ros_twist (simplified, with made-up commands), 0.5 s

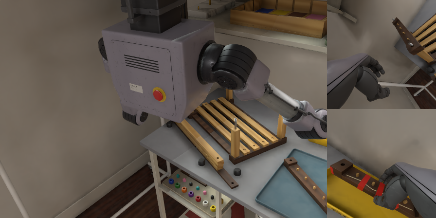R 583 -540 73, 4 19 -98, 100 -4 3, 34, tips 15 22 124, 23 71 125, 5 71 125, -13 71 122, -33 71 109. L 420 339 273, 7 37 -93, -98 18 0, 39, tips 15 -20 124, 23 -73 126, 5 -74 125, -13 -73 121, -34 -74 110. Base. Camera -672 -543 924, 65 54 -54, 58 -81 -11

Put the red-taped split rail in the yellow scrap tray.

right_twist: {linear: {x: -0.007, y: 0.007, z: -0.072}, angular: {x: 0.00, y: 0.02, z: 0.00}}
right_gripper: {position: 0.019}
right_thumb: {thumb_x: 0.000, thumb_y: 0.000, thumb_z: 0.000}
right_index: {index_x: 0.000, index_y: 0.000, index_z: 0.000}
right_middle: {middle_x: 0.000, middle_y: 0.000, middle_z: 0.000}
right_ring: {ring_x: 0.000, ring_y: 0.000, ring_z: 0.000}
right_little: {little_x: 0.000, little_y: 0.000, little_z: 0.000}
left_twist: {linear: {x: 0.000, y: 0.000, z: 0.000}, angular: {x: 0.00, y: 0.00, z: 0.00}}
left_gripper: {position: 0.039}
left_thumb: {thumb_x: 0.000, thumb_y: 0.000, thumb_z: 0.000}
left_index: {index_x: 0.000, index_y: 0.000, index_z: 0.000}
left_middle: {middle_x: 0.000, middle_y: 0.000, middle_z: 0.000}
left_ring: {ring_x: 0.000, ring_y: 0.000, ring_z: 0.000}
left_little: {little_x: 0.000, little_y: 0.000, little_z: 0.000}
cmd_vel: {linear: {x: 0.000, y: 0.000}, angular: {z: 0.000}}
